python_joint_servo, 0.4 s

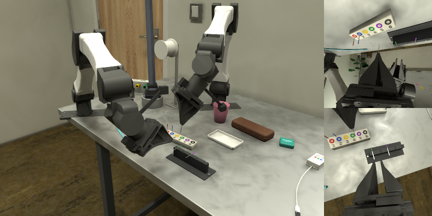R joints 21 45 65 61 52 78, 452 4 86, -12 62 -77, 83 49 27, 14. L joints 29 6 110 37 60 -53, 363 68 90, 10 -63 -77, 99 4 10, 0. Camera 1060 -93 453, -91 12 -40, 13 99 0
right.servo_j([0.374, 0.781, 1.136, 1.071, 0.900, 1.367])
right.gripper.move(0.014)
left.servo_j([0.510, 0.098, 1.923, 0.651, 1.049, -0.930])
left.gripper.move(0.000)

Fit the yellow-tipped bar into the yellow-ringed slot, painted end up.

right.servo_j([0.374, 0.783, 1.129, 1.079, 0.906, 1.365])
left.servo_j([0.576, 0.159, 1.870, 0.804, 1.121, -0.972])
